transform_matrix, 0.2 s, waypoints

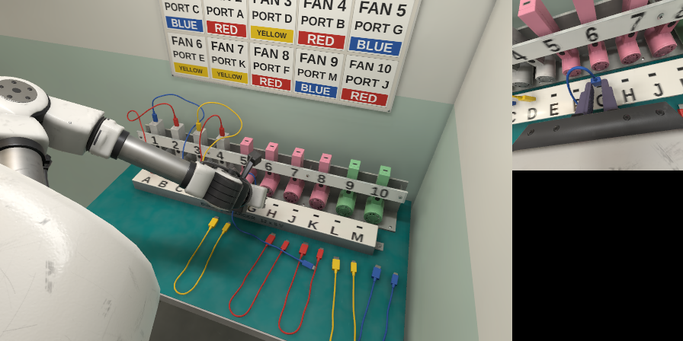R 758 2 75, 71 3 -70, 4 -100 -1, 16. Base. Camera 186 -261 691, 69 31 -65, 40 -92 -1
matrix: 0.698 0.035 0.715 0.758 0.021 -0.999 0.029 0.002 0.715 -0.005 -0.699 0.075; gripper: 0.016
base: 0.000 0.000 0.000

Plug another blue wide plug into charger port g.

gripper: 0.000
